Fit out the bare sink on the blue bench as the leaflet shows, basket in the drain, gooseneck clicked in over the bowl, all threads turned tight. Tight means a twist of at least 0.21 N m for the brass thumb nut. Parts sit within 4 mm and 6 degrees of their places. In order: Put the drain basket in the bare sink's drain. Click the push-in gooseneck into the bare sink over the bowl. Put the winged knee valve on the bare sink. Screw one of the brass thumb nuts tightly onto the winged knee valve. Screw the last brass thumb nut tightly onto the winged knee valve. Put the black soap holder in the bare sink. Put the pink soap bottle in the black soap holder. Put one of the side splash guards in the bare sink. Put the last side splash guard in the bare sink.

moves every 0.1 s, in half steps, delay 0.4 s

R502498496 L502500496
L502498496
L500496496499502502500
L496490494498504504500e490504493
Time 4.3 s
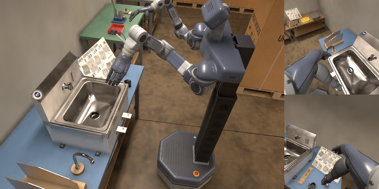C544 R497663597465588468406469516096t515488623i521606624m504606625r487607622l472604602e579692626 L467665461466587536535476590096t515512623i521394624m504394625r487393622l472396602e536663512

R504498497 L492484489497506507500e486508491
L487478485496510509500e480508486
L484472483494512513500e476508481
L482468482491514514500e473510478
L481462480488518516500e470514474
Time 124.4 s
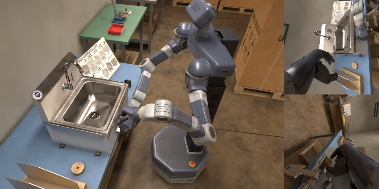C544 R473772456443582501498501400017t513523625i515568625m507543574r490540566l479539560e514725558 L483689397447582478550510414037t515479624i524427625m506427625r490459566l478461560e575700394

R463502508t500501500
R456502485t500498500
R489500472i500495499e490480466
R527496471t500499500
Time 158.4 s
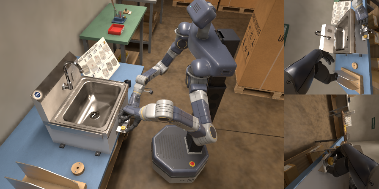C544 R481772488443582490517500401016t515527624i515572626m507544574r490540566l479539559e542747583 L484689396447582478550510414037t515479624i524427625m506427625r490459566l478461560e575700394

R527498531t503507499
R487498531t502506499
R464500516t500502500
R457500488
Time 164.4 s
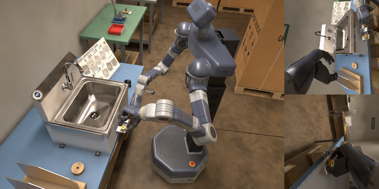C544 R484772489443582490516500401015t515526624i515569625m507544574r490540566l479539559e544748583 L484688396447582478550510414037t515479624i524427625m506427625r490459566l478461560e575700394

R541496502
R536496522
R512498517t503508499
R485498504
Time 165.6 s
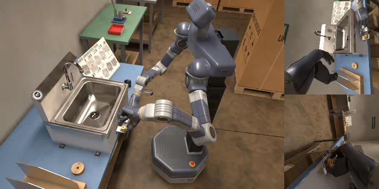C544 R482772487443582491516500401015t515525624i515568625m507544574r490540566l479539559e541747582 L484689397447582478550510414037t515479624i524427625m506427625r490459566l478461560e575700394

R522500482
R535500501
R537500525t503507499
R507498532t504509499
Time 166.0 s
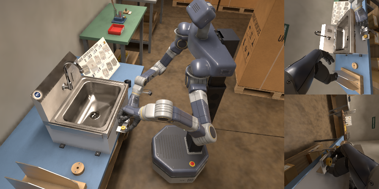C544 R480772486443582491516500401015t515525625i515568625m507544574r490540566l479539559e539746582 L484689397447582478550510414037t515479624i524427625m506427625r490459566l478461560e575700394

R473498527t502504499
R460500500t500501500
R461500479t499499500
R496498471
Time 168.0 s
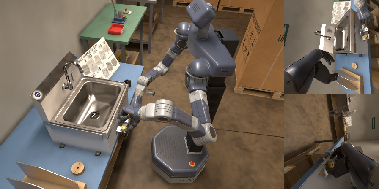C544 R486772488443582490516500401016t515525624i515568625m507544574r490540566l479539559e544748582 L484688397447582478550510414037t515479624i524427625m506427625r490459566l478461560e575700394

R533498478
R545498504
R541496525t502505500
R509496531t503508499
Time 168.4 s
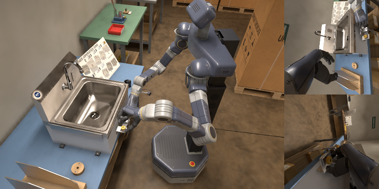C544 R479773486444582491516500401014t515526624i515568625m507544574r490540566l479539559e538745582 L483689396447582478550510414037t515479624i524427625m506427625r490459566l478461560e575700394

R472500526t501503500
R459502502
R461500479t500499500
R496500471
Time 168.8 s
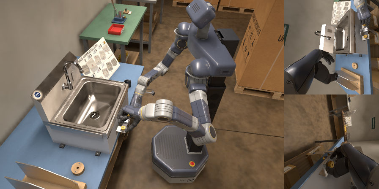C544 R486772488443582490516500401016t515525624i515568625m507544574r490540566l479539559e544748582 L484688397447582478550510414037t515479624i524427625m506427625r490459566l478461560e575700394

R534498476
R546498502
R541496525t502505500
R508496533t503509499
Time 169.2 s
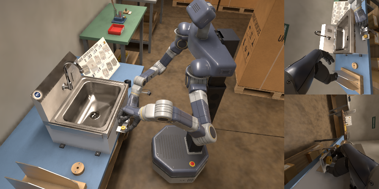C544 R479773486444582491516500401015t515526624i515568625m507544574r490540566l479539559e538746582 L483689396447582478550510414037t515479624i524427625m506427625r490459566l478461560e575700394

R473500527t501504500
R460502500t500501500
R461500479t500499500
R494500471
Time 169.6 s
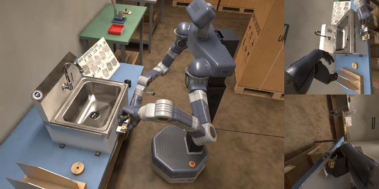C544 R486772488443582490516500401016t515524625i515568625m507544574r490540566l479539559e544748582 L484688397447582478550510414037t515479624i524427625m506427625r490459566l478461560e575700394

R531498477
R543496503
R539496521e533512514
R510498516t503508499
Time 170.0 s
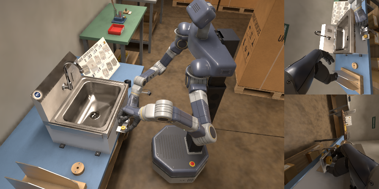C544 R479773486444582491516500401014t515526624i515568625m507544574r490540566l479539559e539746582 L483689396447582478550510414037t515479624i524427625m506427625r490459566l478461560e575700394

R482500505t501504500
R482500500t500501500
R493498501
hold
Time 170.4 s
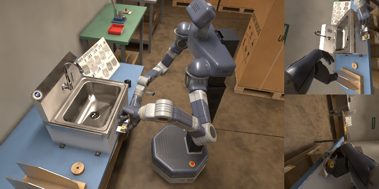C544 R485772487443582490516500401016t515524624i515568625m507544574r490540566l479539559e543748582 L484688397447582478550510414037t515479624i524427625m506427625r490459566l478461560e575700394

hold
hold
hold
R491500500
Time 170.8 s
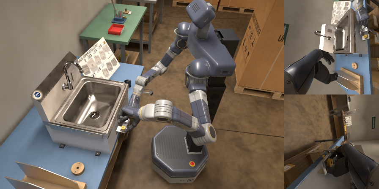C544 R482772487443582491516500401015t515525625i515568625m507544574r490540566l479539559e541747582 L483689397447582478550510414037t515479624i524427625m506427625r490459566l478461560e575700394

R487498496t500502500
R500498487
R522500482t500501500
R535498501
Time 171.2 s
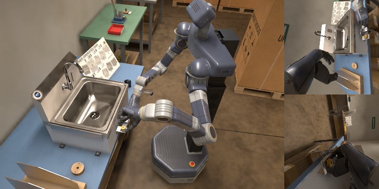C544 R482772487443582491516500401015t515525625i515568625m507544574r490540566l479539559e541747582 L484689397447582478550510414037t515479624i524427625m506427625r490459566l478461560e575700394

R537498525t503507499
R507498532t504509498
R472498526t502503499
R462500501t500499500
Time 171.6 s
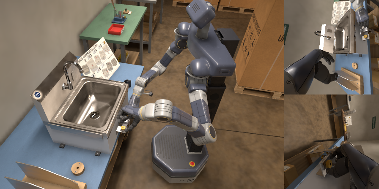C544 R482772485443582491516500401022t512519625i515568625m507544574r490540566l479539559e539746581 L483689397447582478550510414037t515479624i524427625m506427625r490459566l478461560e575700394

R463500480t499498501
R494500471
R531498477
R545498504
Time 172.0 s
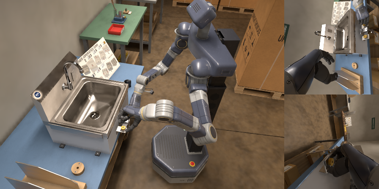C544 R483772489444582490517500401015t516527624i515572626m507544574r490540566l479539559e543748584 L484688396447582478550510414037t515479624i524427625m506427625r490459566l478461560e575700394

R541498525t503505499
R509496531t504508499
R472498526t501504499
R459502502t500501500
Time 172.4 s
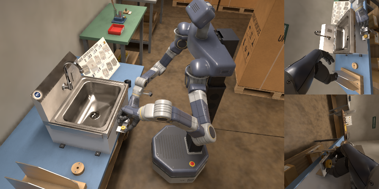C544 R482773485443582491516500401021t512519625i515568625m507544574r490540566l479539559e539746581 L483689397447582478550510414037t515479624i524427625m506427625r490459566l478461560e575700394

R461502479
R496500471
R533498478t500499500
R546498502
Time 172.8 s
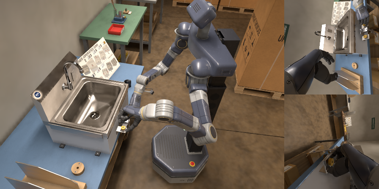C544 R483772489444582490517500401016t516527624i515572626m507544574r490540566l479539559e544748583 L484688396447582478550510414037t515479624i524427625m506427625r490459566l478461560e575700394

R541496525t502505499
R509496531t503508499
R473500527t501503500
R460502500
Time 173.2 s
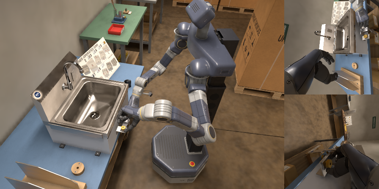C544 R482773485443582491516500401021t512519625i515568625m507544574r490540566l479539559e539746581 L483689397447582478550510414037t515479624i524427625m506427625r490459566l478461560e575700394

R461500479t500499500
R494500471
R531498477e498502490
R546498502e526512506
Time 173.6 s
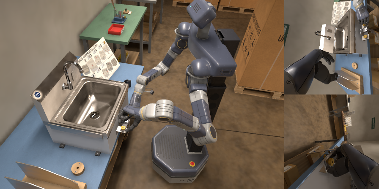C544 R483772489444582490517499401016t515527624i515572626m507544574r490540566l479539559e544748583 L484689396447582478550510414037t515479624i524427625m506427625r490459566l478461560e575700394

R543498525t502505500
R511496532t503508499
R472498526t501504500
R460502500t501501500
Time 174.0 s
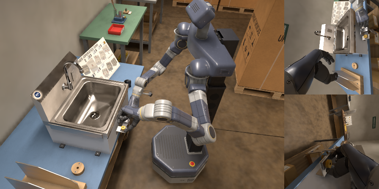C544 R482773485443582491516500401021t512519625i515568625m507544574r490540566l479539559e538746581 L483689397447582478550510414037t515479624i524427625m506427625r490459566l478461560e575700394

R461502479t500499500
R496500471t500499500
R533498478
R545498504
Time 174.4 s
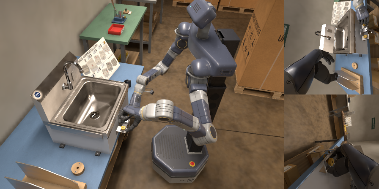C544 R483772489444582490517500401016t515527624i515572626m507544574r490540566l479539559e543748584 L484688396447582478550510414037t515479624i524427625m506427625r490459566l478461560e575700394

R541498525t502505499
R509498531t503508499
R472498526t501503500
R460500500
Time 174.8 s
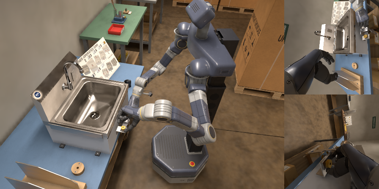C544 R482773485443582491516500401021t512520625i515567625m507544574r490540566l479539559e539746581 L483689397447582478550510414037t515479624i524427625m506427625r490459566l478461560e575700394

R461500479t500499500
R496500471
R533498478
R541498502
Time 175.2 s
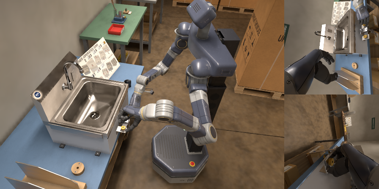C544 R483773489444582490517500401016t515527624i515572626m507544574r490540566l479539559e544748584 L484689396447582478550510414037t515479624i524427625m506427625r490459566l478461560e575700394

R537498520t503505500
R512498517t504508499
R485498504
R482500500t500501500
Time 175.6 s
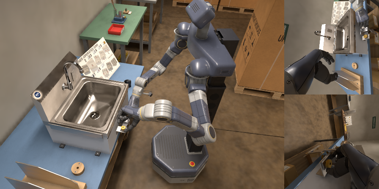C544 R482773485443582491516500401021t512519625i515567625m507544574r490540566l479539559e539746581 L483689397447582478550510414037t515479624i524427625m506427625r490459566l478461560e575700394

R493500501
hold
Rt499501500
hold
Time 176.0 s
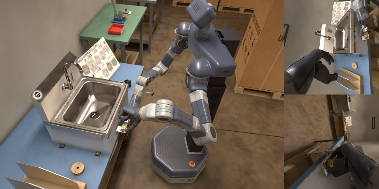C544 R483773487443582491516500401015t516525624i515567625m507544574r490540566l479539559e542747582 L484689396447582478550510414037t515479624i524427625m506427625r490459566l478461560e575700394

hold
R491498500
R484498497t499502499
R500498487
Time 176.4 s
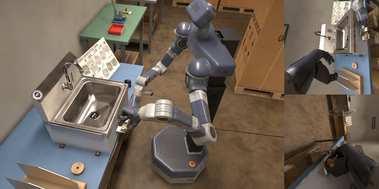C544 R482773487443582491516500401015t515525625i515567625m507544574r490540566l479539559e541747582 L484689397447582478550510414037t515479624i524427625m506427625r490459566l478461560e575700394

R522498482
R535498501
R537498525t503508499
R509498531t504510499
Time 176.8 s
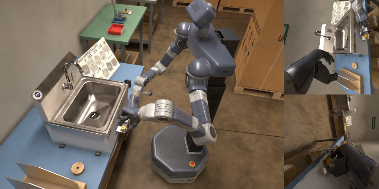C544 R480773486443582491516500401015t514525624i515567625m507544574r490540566l479539559e539746582 L484689397447582478550510414037t515479624i524427625m506427625r490459566l478461560e575700394

R473498527t502504500
R459500502t501499500
R461500479
R496500471
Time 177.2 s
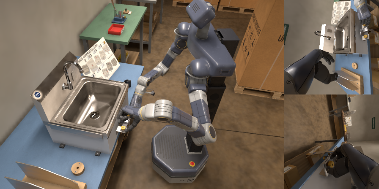C544 R486773488443582490516500401014t514526624i515567625m507544574r490540566l479539559e544748582 L484689397447582478550510414037t515479624i524427625m506427625r490459566l478461560e575700394

R533498478
R546498502e524512505
R544498524t503505500
R510498529t504508500
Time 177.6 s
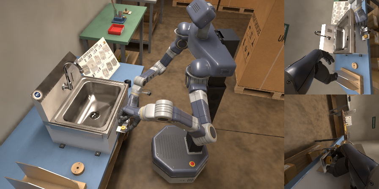C544 R479773486444582491516500401014t515527624i515568625m507544574r490540566l479539559e539746582 L483689396447582478550510414037t515479624i524427625m506427625r490459566l478461560e575700394

R475498524t501503500
R477500502
R488500488t499499500
R499498488
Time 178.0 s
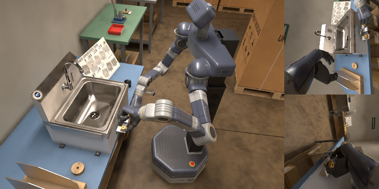C544 R486773488443582490516500401015t515525624i515567625m507544574r490540566l479539559e544748583 L484689397447582478550510414037t515479624i524427625m506427625r490459566l478461560e575700394

hold
hold
hold
R502500501500492500500t500501500
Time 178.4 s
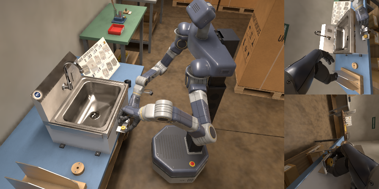C544 R482773487443582491516500401015t515526624i515568625m507544574r490540566l479539559e541747583 L483689396447582478550510414037t515479624i524427625m506427625r490459566l478461560e575700394

R499500502500486500500i499497501
R499498502500490500500
Ri500496500
Ri501493500
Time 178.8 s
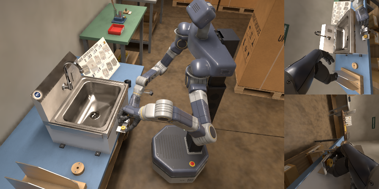C544 R482773487443582490517500401016t515524625i515568625m507544574r490540566l479539559e541747582 L484689397447582478550510414037t515479624i524427625m506427625r490459566l478461560e575700394

hold
Rt501513497i502487496m500500499r500500498
Rt503525492i504478491m500500497r500500497l500500498
Rt504534487i506470485l501500497
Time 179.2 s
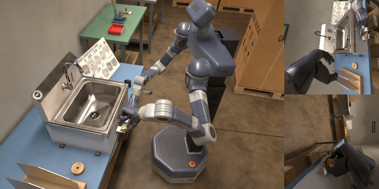C544 R482773487444582487523500403014t515525625i515565626m507544574r490540566l479539559e539746584 L484689397447582478550510414037t515479624i524427625m506427625r490459566l478461560e575700394

R501498503500502500500m500500497r500500497
R501498503500510500500m500500497r500500497l501501497
R502498501499518502500m500500497
R502498501499526502500t504532488i506470486m500500497r500500497l500500498
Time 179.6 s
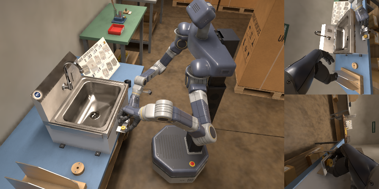C544 R482773486444582487523500403012t515526624i516562626m507544572r490540564l478539558e539746584 L484689396447582478550510414037t515479624i524427625m506427625r490459566l478461560e575700394

R501498498500532500500m500500497r500501497l500500498
R501498498500534500500
R503498499500534500500m500500497r500501497l500501498
R505498498500534500500
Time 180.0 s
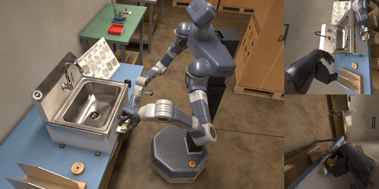C544 R482773486443582492513500401011t515527624i515562625m507544569r490540561l479540555e540747582 L484689397447582478550510414037t515479624i524427625m506427625r490459566l478461560e575700394

R505498498500534500500m500500497r500501498l500501498
R505498498500534500500
R505498498500534500500
R505498498502534501500t507531488m500501499r500501499l500501500
